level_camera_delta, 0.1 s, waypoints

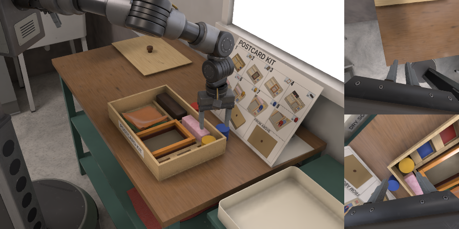R 138 735 958, 1 100 -1, -99 1 -15, 75. L -522 637 1587, 26 97 4, 16 0 -99, 20. Base. Camera 842, 0 59 81, 100 0 0

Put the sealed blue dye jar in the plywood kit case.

R506501509501518500499 L499500500501500500500 B500500501
